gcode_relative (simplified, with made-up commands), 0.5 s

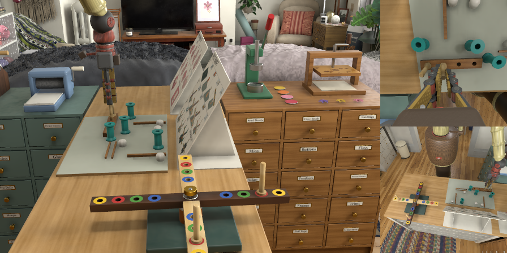R 416 525 107, 1 0 -100, 2 -100 0, 9. Base. Camera 659 -956 574, 3 93 -37, 100 -4 -1

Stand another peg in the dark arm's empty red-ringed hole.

G91 G1 X10.1 Y-62.1 Z57.2 A0.0 B0.0 C0.0 S0.0
